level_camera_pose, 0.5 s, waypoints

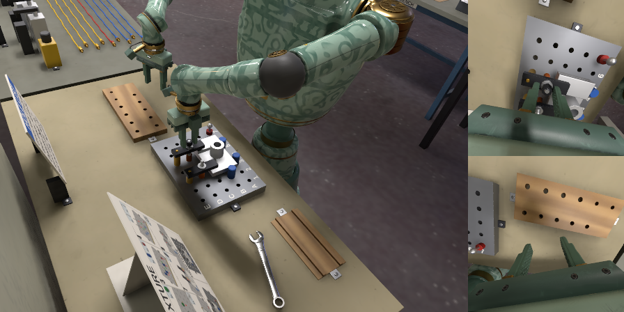R -197 683 1033, -1 100 0, -85 0 52, 56. L -62 713 787, 1 100 0, 82 -1 58, 27. Base. Camera 1681, 7 69 72, 99 -10 0
R451671508499600500415500552056 L484678447501600500582499558027 B500500500

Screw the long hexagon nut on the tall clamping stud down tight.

R451671508499600499415499553056 L485678447501600500479500598027
